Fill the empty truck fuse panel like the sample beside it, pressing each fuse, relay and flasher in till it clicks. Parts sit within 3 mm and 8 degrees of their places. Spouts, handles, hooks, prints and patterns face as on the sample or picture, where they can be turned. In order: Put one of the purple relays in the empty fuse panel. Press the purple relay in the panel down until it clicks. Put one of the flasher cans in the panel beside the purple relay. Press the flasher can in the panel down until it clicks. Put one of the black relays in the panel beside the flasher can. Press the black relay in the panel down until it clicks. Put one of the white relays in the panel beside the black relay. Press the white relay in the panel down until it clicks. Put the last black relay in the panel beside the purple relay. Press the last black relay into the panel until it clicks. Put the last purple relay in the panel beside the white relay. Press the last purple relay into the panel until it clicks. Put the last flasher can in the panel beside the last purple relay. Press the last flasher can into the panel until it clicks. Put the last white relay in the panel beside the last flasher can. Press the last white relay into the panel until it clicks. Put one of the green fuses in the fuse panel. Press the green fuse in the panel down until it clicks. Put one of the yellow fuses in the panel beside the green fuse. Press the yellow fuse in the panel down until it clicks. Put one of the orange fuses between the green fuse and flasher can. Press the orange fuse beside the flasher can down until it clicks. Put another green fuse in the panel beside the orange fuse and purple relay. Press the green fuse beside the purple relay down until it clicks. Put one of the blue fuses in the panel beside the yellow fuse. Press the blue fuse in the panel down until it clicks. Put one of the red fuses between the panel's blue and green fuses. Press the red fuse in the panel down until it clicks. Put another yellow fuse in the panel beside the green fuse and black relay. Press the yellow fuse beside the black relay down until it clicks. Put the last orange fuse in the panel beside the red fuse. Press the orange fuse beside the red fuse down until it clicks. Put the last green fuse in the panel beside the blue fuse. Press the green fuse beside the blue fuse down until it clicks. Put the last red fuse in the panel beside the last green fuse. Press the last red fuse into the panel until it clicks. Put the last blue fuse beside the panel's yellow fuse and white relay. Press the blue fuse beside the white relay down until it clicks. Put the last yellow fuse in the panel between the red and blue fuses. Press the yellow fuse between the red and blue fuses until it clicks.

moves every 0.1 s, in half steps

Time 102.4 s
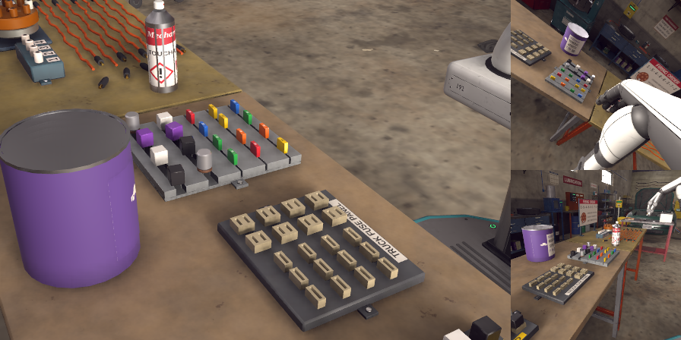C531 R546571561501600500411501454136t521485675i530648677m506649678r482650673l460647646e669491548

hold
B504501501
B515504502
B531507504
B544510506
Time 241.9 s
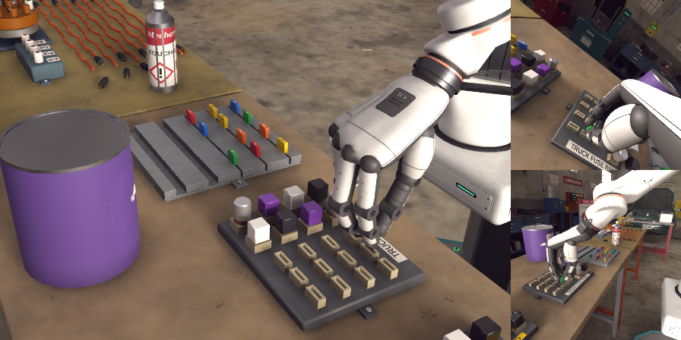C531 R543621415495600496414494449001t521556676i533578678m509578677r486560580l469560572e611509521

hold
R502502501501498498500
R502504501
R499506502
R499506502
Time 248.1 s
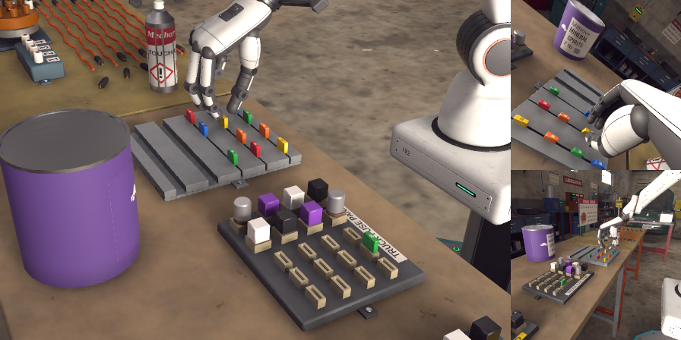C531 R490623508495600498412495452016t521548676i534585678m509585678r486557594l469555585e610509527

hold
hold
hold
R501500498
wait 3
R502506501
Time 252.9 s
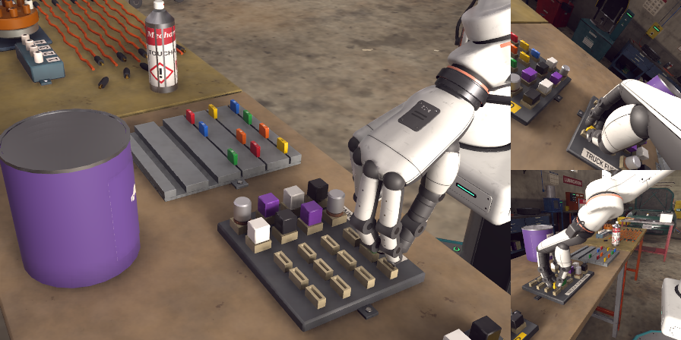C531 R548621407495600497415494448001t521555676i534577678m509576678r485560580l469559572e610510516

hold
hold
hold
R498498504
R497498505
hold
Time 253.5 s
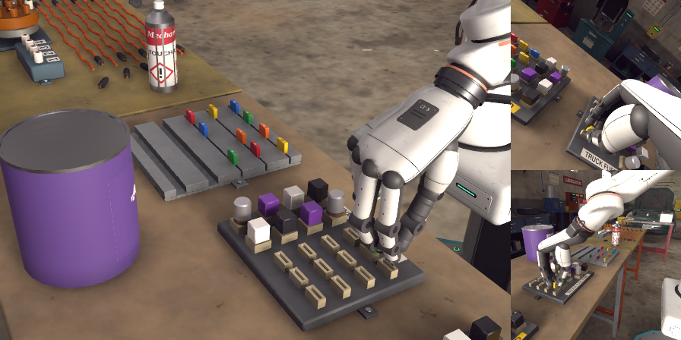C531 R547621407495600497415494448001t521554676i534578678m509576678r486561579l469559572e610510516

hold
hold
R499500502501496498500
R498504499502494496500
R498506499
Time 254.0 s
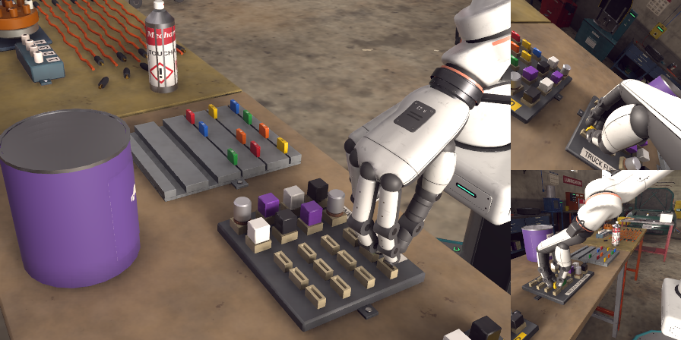C531 R547622407497600498416496446001t521554676i534578678m509576678r486561579l469559572e610510516

R499506502
R501506503500500500500
R501508503t502521492i498490496m499490495
Rt502524491i497489495m499489494
Rt503526490i497488495m499487493
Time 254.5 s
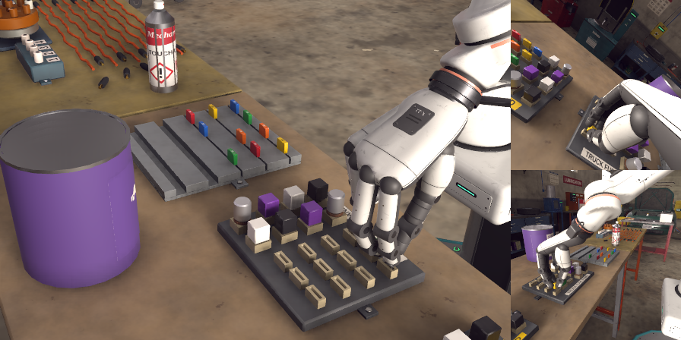C531 R547622407497600498416496446000t520555676i533576677m508576678r486561579l469559572e609510515

hold
hold
R499512502
R499516502
R500516504
hold
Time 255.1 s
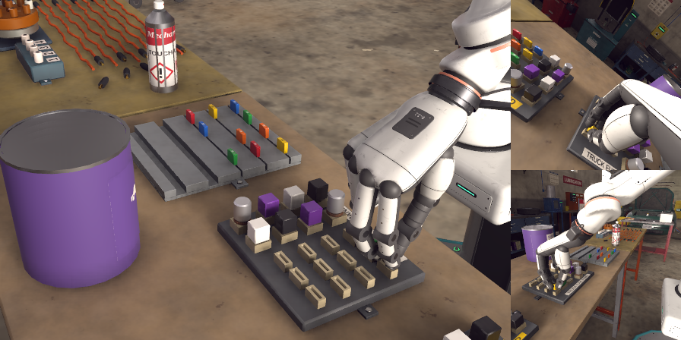C531 R547623407497600498416496446000t519556676i533576677m509577678r486561579l469559572e609510514

hold
R500508504t503519493i498492497m499489495
Rt501506498i499497499m500496498
R502506505t500499500i500501500m500501500
R502502505t500499500i500501500
R502500505t500498500i500502500m500501500
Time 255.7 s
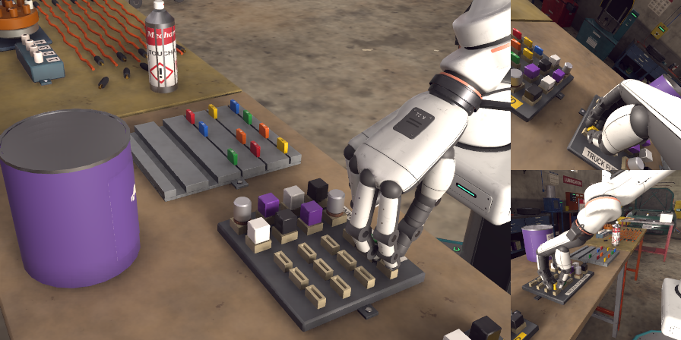C531 R547624407497600498416496446003t519554676i534577677m508579678r486561579l469559572e609510515

R502496505t500498500i500502500m500502500
R502486505500502500500t500497500i500503500m500503500
R503476504500504500500t502501501i500502501m500496500r500496514l501496513
R503474504501508503500t502503501i500502501m500494500
R503478504501508503500r500498511
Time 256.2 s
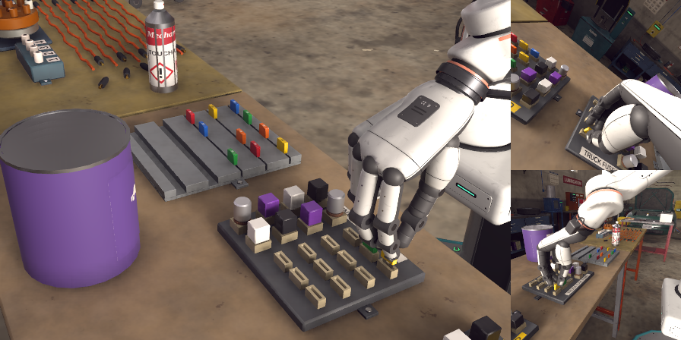C531 R548619408496600498414495449004t521554677i534581678m508577679r486557592l470555584e610510516

R503486504501506503500t501505500m500496499
Rt501505500
R499504502500500500500t500501500i500499500
R499510502t501509496i499493498m500494497r500500498l501501498
R499520502t502520492i498488496m499489495r500500496l501501496
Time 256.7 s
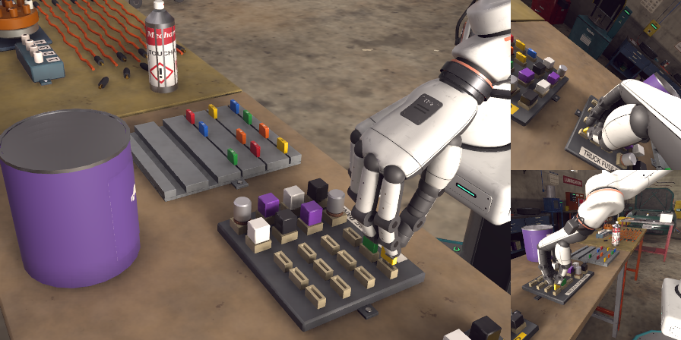C531 R548620408495600498413495451000t522560675i533577677m509572676r486557593l470556584e610510516

R499528502t503526489i497486495m499487494r500500496
R498536504t502518493i499493497m500493497r500500496l501501496
R499544506t503524490i498492497m500491496r500500496l501501496
R500538504r500501496
Rr500501496l500501497
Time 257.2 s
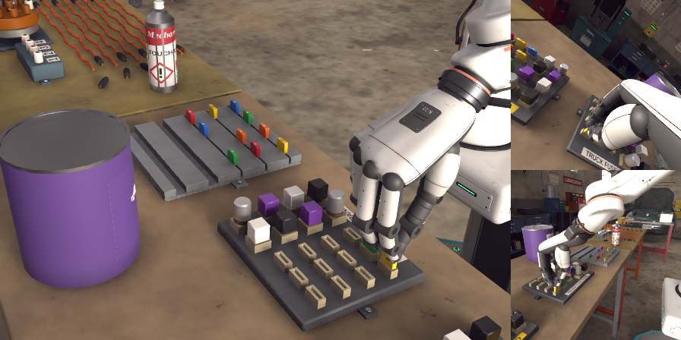C531 R548622407494600498413494450000t523561675i533575676m509569674r486558586l470557578e610510514

Rr500501496l500501497
Rt501518493i499494497m499494499r500501496l500501497
R500532504t500513495i499496498m499497500l500501497
R502516505t500508497i500499499m499499501r499502499l500500499
R503496508t500506498i500499500m500500502r499501501l501500501
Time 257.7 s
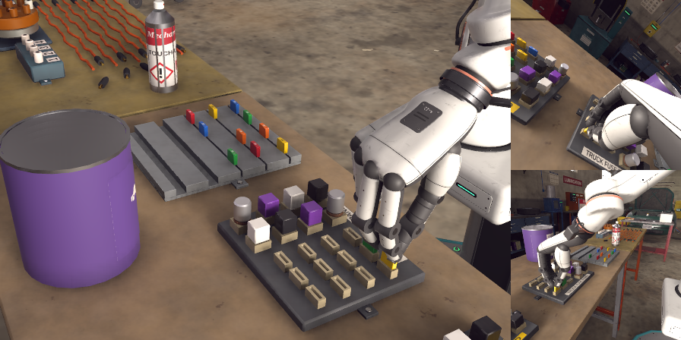C531 R548621408494600499413494450000t523561675i533576676m508570675r486559582l469559574e610510515

R500480509t499501499i500501500m500503502r500499503l501498503
R492466516t499493501i500506501m501509502r501496505l501497504
R476460542t498488501i500508501m500512501r500499508l501498508
R459464573t499488502i501507501m500512502l500499506
R447476596r499501505l500500505
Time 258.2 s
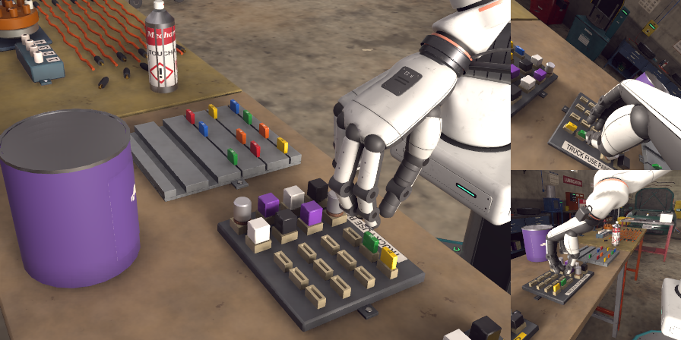C531 R542614419495600498413495451013t521549676i534584678m509584678r486557591l470556582e613509524

R440488606500502500500r500500503
R439496608t500499500
R438500610r500500501
R439500608502502501500
R437500611
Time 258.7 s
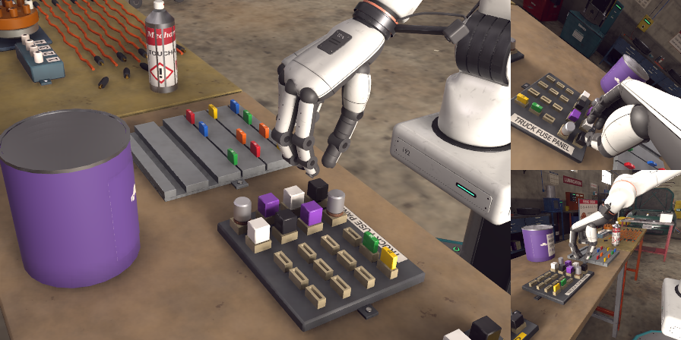C531 R525613448496600498413495452016t522548677i534585678m509585678r486557593l470556584e623510535

R437500611502502501500
R438498610
R439500608504502502500
R440500606
R440508606
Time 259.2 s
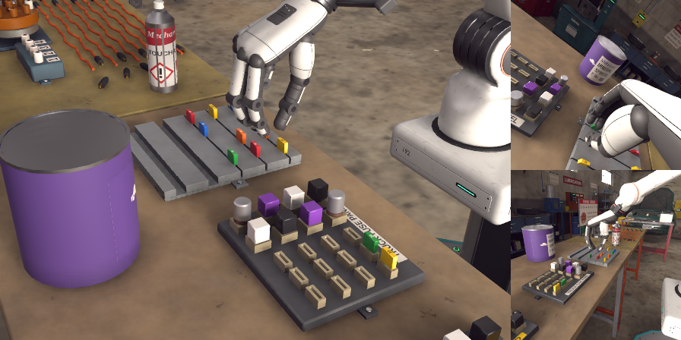C531 R508613477495600497412495453016t522548677i534585678m509585678r486557593l469556584e628510532

R442514601502502501500
R453528581
R467538559
R481540533
R493534512
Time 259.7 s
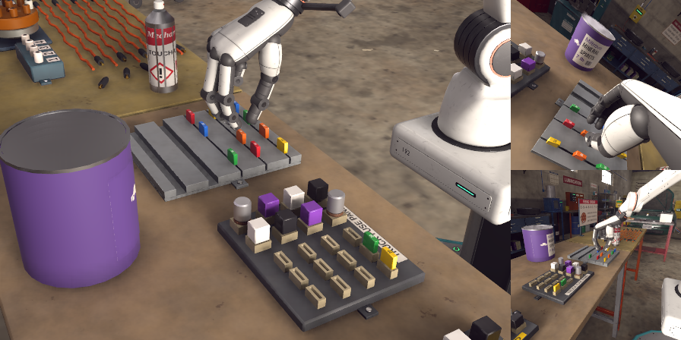C531 R499621493496600497412495453016t522548677i534585678m509585678r486557593l469556584e619509527

R499520502
hold
hold
R502500501
hold
R500504500
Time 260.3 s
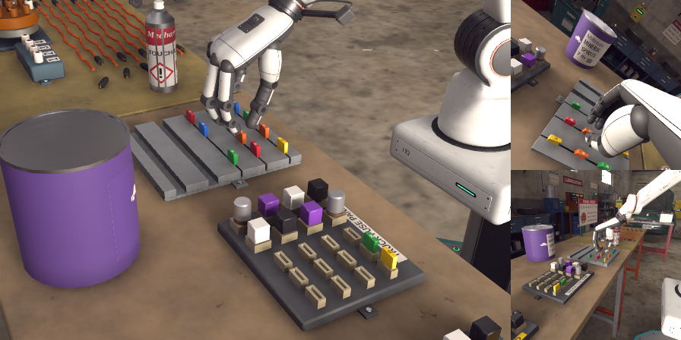C531 R499623493495600498412495453016t522548677i534585678m509585678r486557593l469556584e618509527

R501510498500502500500
R503514499
R503516499
R502514501t500505500i500496500m500495500
R500510500
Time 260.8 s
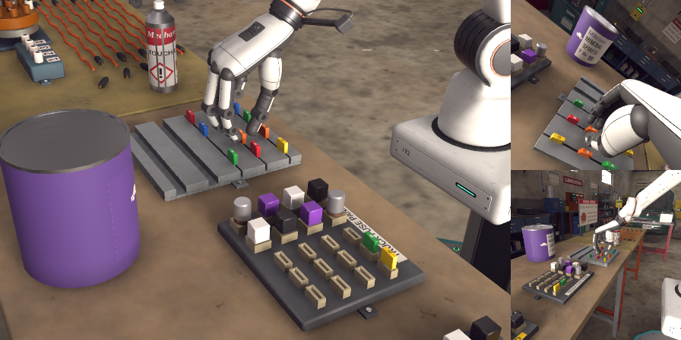C531 R499626493495600498411495454014t522549677i534584678m509584678r486557593l469556584e616509527

R500504500t500505500i500495500m500494500
Rt500504500i500495500m500494500
Rt500504500i500495500m500494500
Rt500503499i499499500m500498499
Rt501515495i498495498m500494496r500500498l501500498
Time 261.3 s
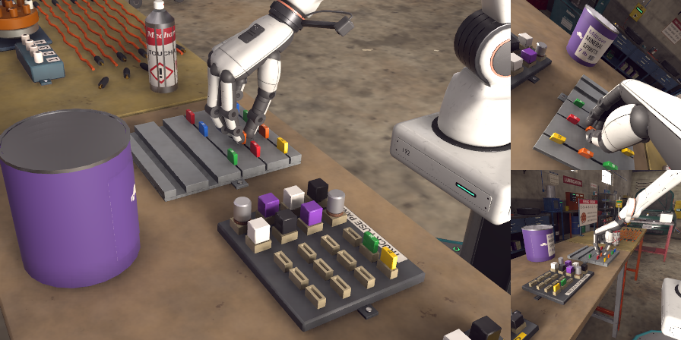C531 R499627493495600498411495454004t522553677i534578678m509578679r486557593l469556584e616509527

Rt502525490i497490495m499489493r500500496l501501496
Rt503528489i497487495m499487493r500500496
Ri497486494m499486493r500500496l501501496
R502490501r500500496l501501497
R502474501r500501496l501501497
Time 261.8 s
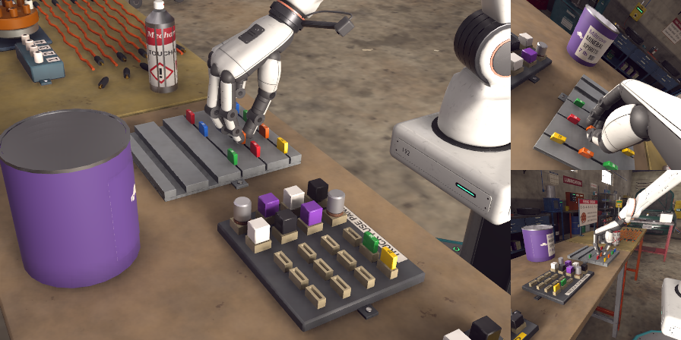C531 R499627493495600498411495454001t522556676i533578678m509577678r486557587l470557578e616509527

R506452494i497486495r500501496l500501497
R513430480
R525426457r500501496l500501497
R541446431500498500500
R550474413r499501497l500501497
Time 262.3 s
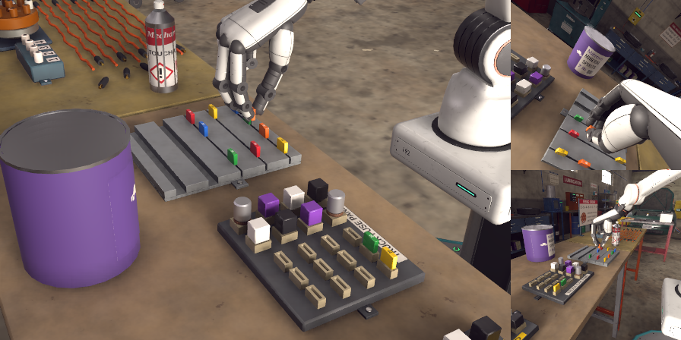C531 R504611484495600498411494454001t522555676i533578678m509577678r486559582l469559574e627510530

R555488405498496499500
R552494405498496499500r499502498
R553498404498496499500
R556502403496496498500
R555502405496496498500
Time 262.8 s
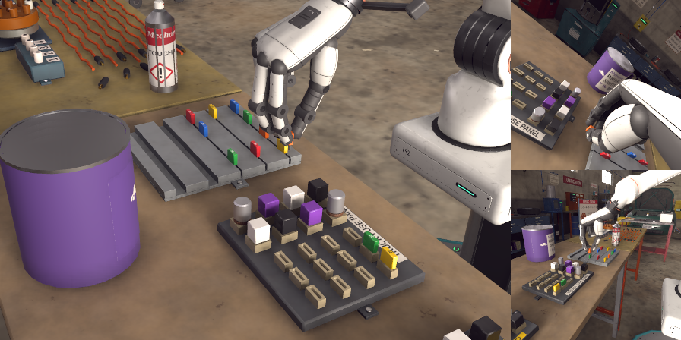C531 R519610459494600498413494451001t522555676i533578678m509577678r485560579l469559572e628511536

R556500403497496496500
R554500406497496496500
R554504406496496498500
R555510405496496498500
R548522417
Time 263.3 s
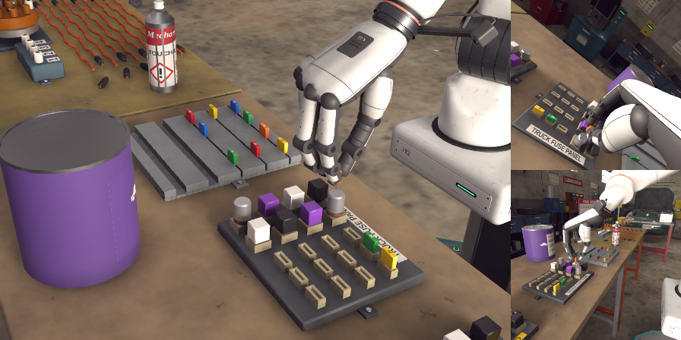C531 R533610432495600498415494448001t522555676i533578678m509577678r485560579l469559572e619509533

R533540441498498499500
R520548466
R507542488
R500530500
hold
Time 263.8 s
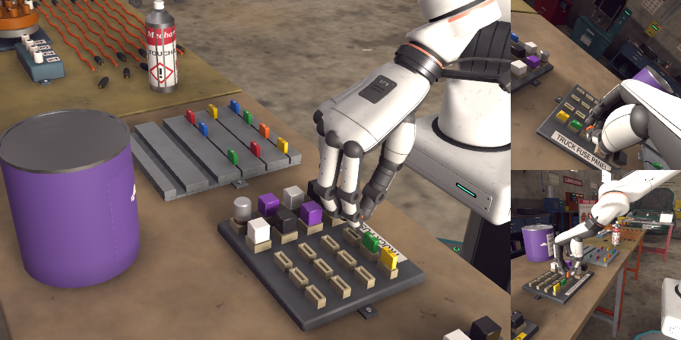C531 R538621423495600498415495448001t522555676i533578678m509577678r485560579l469559572e613509525

hold
R501498503
hold
hold
R499502502500498500500
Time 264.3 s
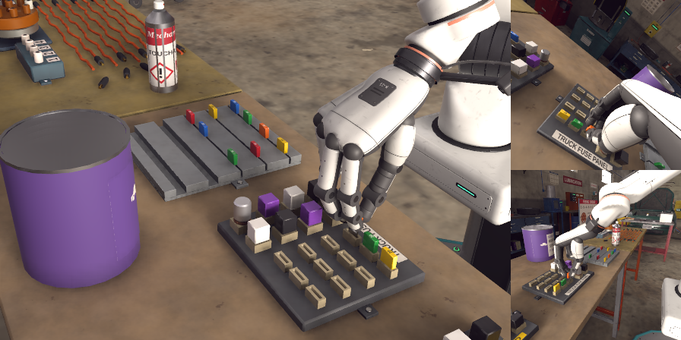C531 R539621423495600497415494447001t522555676i533578678m509577678r485560579l469559572e613509525

R499504502501496498500
R499506502
R499506502
R499508502
R499510502
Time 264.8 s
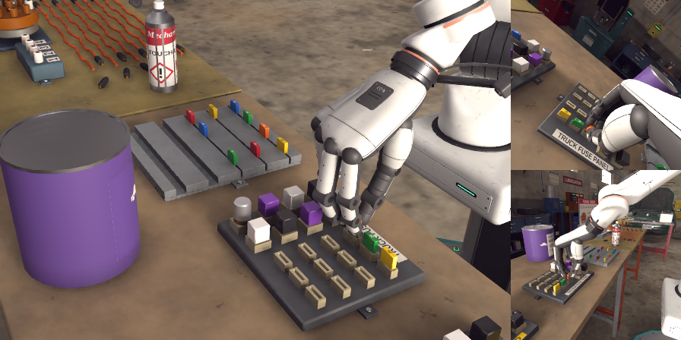C531 R538623423496600497416495446001t522555676i533578678m509577678r485560579l469559572e613509525

hold
hold
R501504503
hold
R501506503
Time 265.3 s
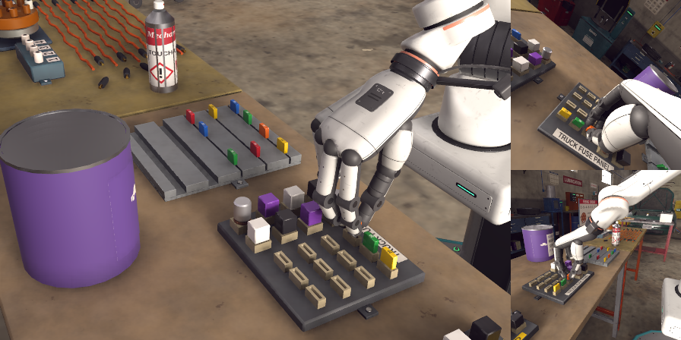C531 R538623423496600497416495446001t521555676i533578678m509577678r485560579l469559572e613509524

R501512503
R501516503t502520492i498490496m499490495
R501514503t500507498i499497499m500497499
Rt500499500i500501500m500501500
R501506503t500499500i500501500m500501500
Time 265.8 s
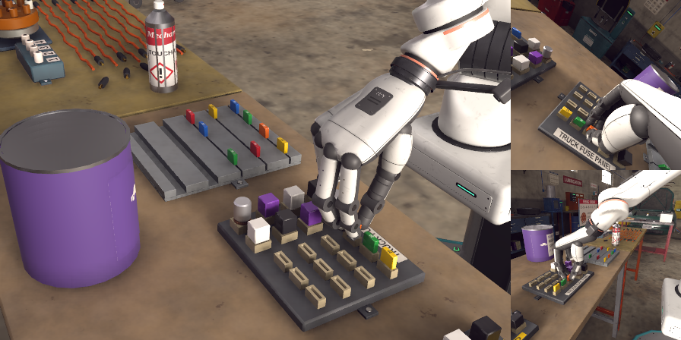C531 R538624423496600497416495446004t521554676i533579678m509579678r485560579l469559572e612509524

R501502503t500498500i500502500m500502500
R501498503t500498500i500502500m500502500
R501494503t500496500i500504500m500504500
R503482504500502500500t500498500
R503470504500504500500t500503500i500497500m500496500r500497515l501496513
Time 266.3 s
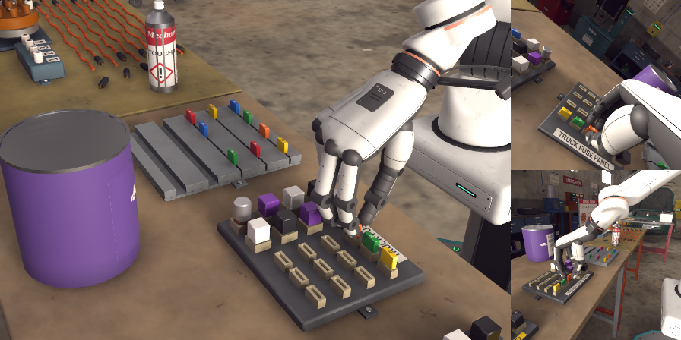C531 R539622424496600498415495447012t521550676i533584678m509583678r485560580l469559573e613509525

R503470504500506500500t500505500i500495500r501497515
R503478504502508501500t500505500i500494500m500494500
R501488503502506501500t500504500i500494500m500495500
Rt500504500i500495500
R501504503t500504500
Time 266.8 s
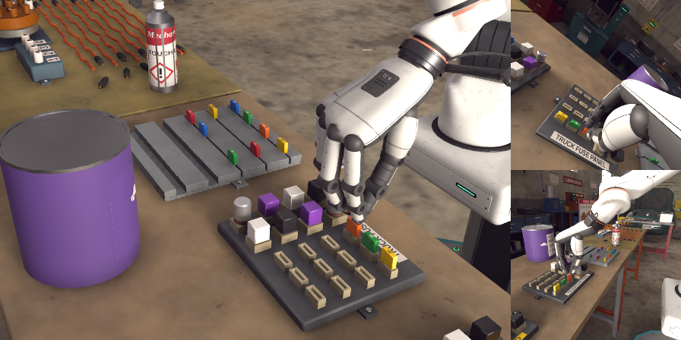C531 R539618424495600498413495451000t521557677i533574678m509574678r486557594l470555585e614509526

R502510501t500503499i500497499m500498499r499500499l500500499
R499522502t501511496i499493498m499494497r499500497l501501497
R499530502t502521492i497489496m499489495r500500496l501501496
R499534502t502514495i498493497m500494497r500500496l502501496
R500538504m500496499r500500496l501501496
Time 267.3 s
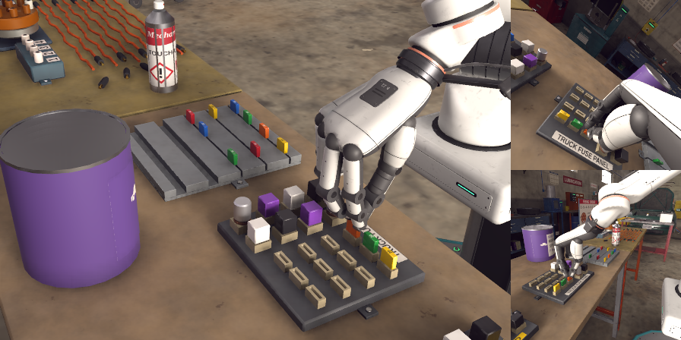C531 R538621423494600498413494450000t521559676i533570677m509569674r486557589l471556580e613509524

R501538507t503524491i497491496m499492498r500500496l501501497
Rt503527489i497489495m499491497r500501496l500500497
Rr500501496l500500497
Rr500501496l500501497
R503534508r500501496l500501497
